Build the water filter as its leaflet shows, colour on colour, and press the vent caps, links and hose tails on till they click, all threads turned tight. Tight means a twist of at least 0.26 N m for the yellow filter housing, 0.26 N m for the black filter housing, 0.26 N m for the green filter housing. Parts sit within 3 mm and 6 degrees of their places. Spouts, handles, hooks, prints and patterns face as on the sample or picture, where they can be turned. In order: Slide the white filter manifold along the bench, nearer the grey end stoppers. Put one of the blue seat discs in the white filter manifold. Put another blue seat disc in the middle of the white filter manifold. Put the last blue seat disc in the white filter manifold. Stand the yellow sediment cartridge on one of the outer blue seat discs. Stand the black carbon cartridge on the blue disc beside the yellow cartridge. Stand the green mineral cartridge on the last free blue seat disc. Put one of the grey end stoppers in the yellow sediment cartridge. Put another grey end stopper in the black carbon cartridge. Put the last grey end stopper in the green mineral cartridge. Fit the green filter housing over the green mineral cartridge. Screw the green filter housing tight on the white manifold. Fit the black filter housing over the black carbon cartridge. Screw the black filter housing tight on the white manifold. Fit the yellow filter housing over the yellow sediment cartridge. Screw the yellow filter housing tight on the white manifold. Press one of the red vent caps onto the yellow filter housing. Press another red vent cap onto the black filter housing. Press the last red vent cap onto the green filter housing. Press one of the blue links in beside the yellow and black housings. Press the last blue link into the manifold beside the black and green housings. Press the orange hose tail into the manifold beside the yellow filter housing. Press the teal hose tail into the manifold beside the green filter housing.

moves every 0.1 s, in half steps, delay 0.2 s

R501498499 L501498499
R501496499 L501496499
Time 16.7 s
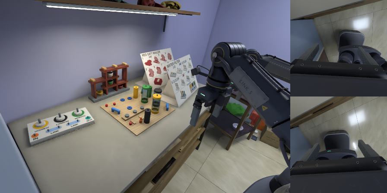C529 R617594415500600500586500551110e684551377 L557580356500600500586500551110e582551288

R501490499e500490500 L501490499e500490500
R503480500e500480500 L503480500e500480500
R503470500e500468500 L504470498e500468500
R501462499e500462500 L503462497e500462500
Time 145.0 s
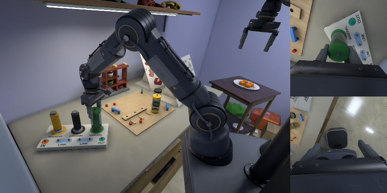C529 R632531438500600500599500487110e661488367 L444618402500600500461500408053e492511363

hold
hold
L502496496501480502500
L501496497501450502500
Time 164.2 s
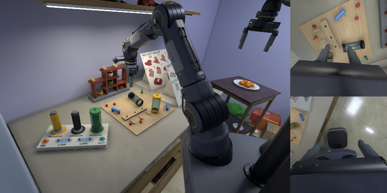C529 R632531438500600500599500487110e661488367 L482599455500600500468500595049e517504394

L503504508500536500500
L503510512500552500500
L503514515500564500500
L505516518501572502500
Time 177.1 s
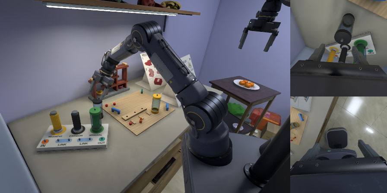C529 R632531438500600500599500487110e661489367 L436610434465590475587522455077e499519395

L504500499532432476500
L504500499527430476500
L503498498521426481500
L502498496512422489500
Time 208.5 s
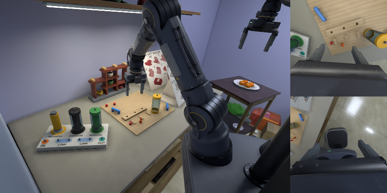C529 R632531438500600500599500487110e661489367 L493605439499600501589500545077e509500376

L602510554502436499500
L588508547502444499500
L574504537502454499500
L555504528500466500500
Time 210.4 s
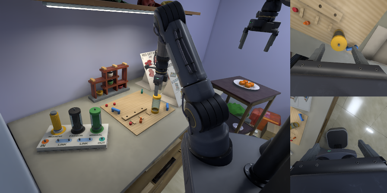C529 R632531438500600500599500487110e661489367 L526611457500600500537500593077e518504395

L501544497502500499500
L501538497
L502526499
L502518499
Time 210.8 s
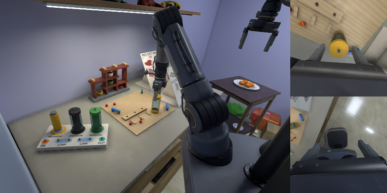C529 R632531438500600500599500487110e661489367 L526620457500600500537500593077e518508399

L501510497
L501502497e492506503
hold
hold
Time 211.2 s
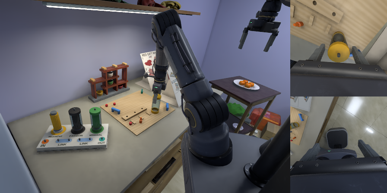C529 R632531438500600500599500487110e661489367 L526624457500600500537500593077e518510402

L502498499500500500473
hold
hold
hold
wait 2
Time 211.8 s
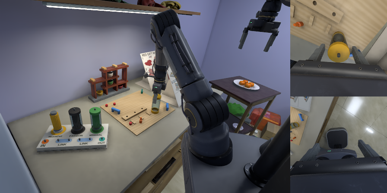C529 R632531438500600500599500487110e661488367 L526624457500600500537500593071e516510401

L501496497
L499486496500498500500
L493474493500494500496
L477460484500482500500
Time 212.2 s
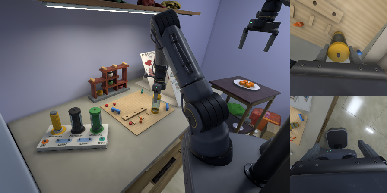C529 R632531438500600500599500487110e661488367 L526624457500600500537500593053e517510401

L460448474500470500500
L441434463500456500500
L427424453500446500500
L419420449500440500500
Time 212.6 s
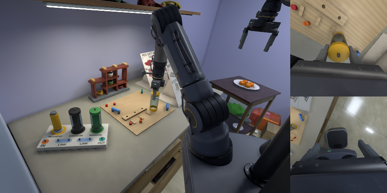C529 R632531438500600500599500487110e661488367 L520615453500600500522500598053e516503392

L415418447500436500500
L416422448498436501500
L417424450498438501500
L425432454500444500500
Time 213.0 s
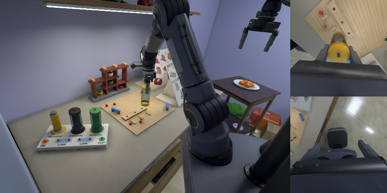C529 R632531438500600500599500487110e661488367 L505601444500600501483500599053e517497380

L436438459500452500500
L446448464500460500500
L456458472498468501500
L469470480498476501500
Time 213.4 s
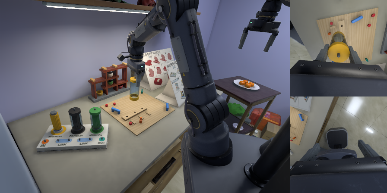C529 R632531438500600500599500487110e661488367 L489586435501600500445500583053e519493371

L481480486500484500500
L493490493
hold
hold
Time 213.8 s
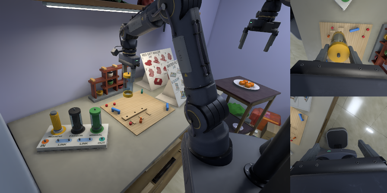C529 R632531438500600500599500487110e661488367 L481579431501600500430500571053e520492368

L503498498
hold
hold
L503498498
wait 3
B497502500
B487508501
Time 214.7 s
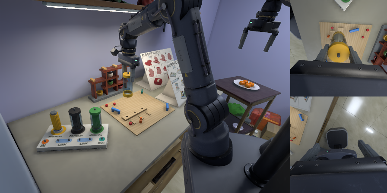C529 R632531438500600500599500487110e661488367 L481580431501600500430500571053e520492368

B474517502
B462525502
B455529502
B453530503
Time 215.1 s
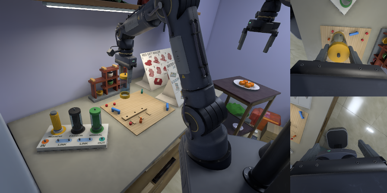C529 R627531432500600499599500487110e657488362 L476579424500600500430500571053e516492363

B457528503
B465523502
B477515501
hold
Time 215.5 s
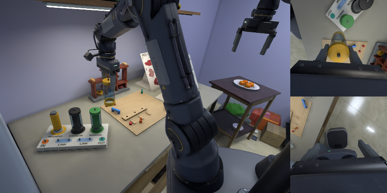C529 R609530413500600500599500488110e639488343 L458580404501600500429500571053e498492342

hold
hold
hold
hold
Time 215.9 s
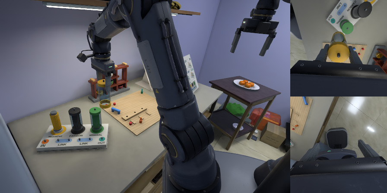C529 R609531412500600500599500488110e638488340 L458579402500600500429500571053e496492340

hold
hold
hold
L488496486500492500500
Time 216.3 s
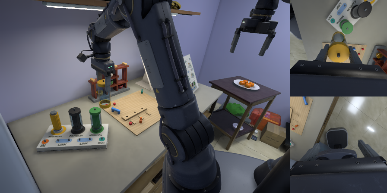C529 R608531411500600500599500488110e637488340 L457580402501600500429500570053e496492340

L468496473500480500500
L440498456500464500500
L417500447501452502500
L392502447501438502500
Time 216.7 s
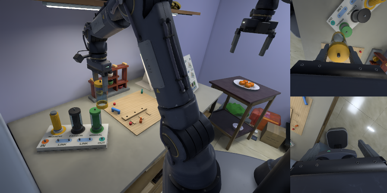C529 R608531411500600500599500488110e637488340 L451579397501600500420501560053e496492340

L377504457498432501500
L370506474498428501500
L367508492499428503500
L379510509499434503500
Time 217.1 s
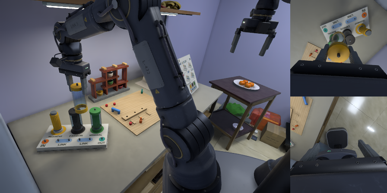C529 R608531411500600500599500488110e637488340 L429580389501600500403501523053e491496344

L396514521501444502500
L416518525501454502500
L438520522501466502500
L462520515501480502500
